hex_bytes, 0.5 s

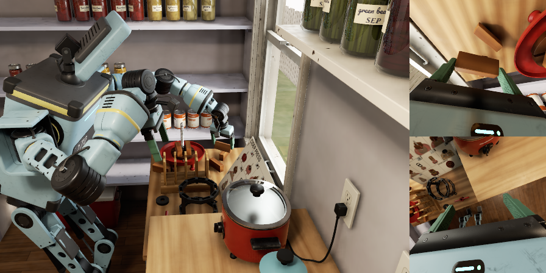R -125 514 924, 26 97 -2, -8 0 -100, 110. L 104 867 1595, 12 97 22, -87 -1 49, 93. Base. Camera 1004, 0 46 89, 100 -1 0

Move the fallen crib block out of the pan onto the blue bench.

8008008008008008000008825DDA2D96A54EB3741D800800800
